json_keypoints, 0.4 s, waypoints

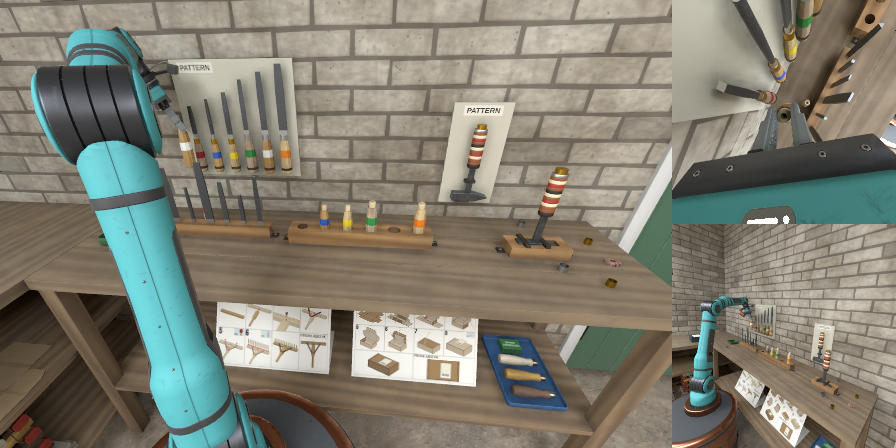R 750 22 323, 10 -42 -90, -97 -24 0, 18. Camera -296 -140 507, 83 -26 -49, -31 -95 -1
{"arm": {"points": [737.9, 72.7, 431.0, 769.1, 26.7, 322.9, 731.7, 17.6, 322.9]}}

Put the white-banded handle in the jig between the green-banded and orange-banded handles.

{"arm": {"points": [646.7, -70.3, 431.7, 668.8, -118.8, 323.8, 649.4, -123.5, 323.7]}}
